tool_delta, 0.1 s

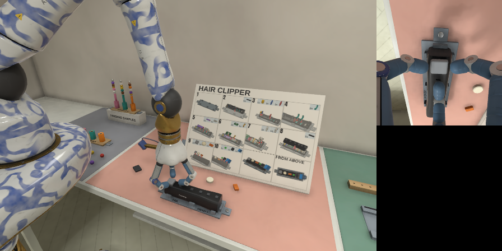R -52 421 479, 2 100 1, 78 -2 63, 34, tips 0 -26 133, 22 13 133, -21 12 132. Base. Camera 467, -1 44 90, 100 2 0

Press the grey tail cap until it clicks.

R500500498500500500501t500499500i500500500m499500500 B500500500
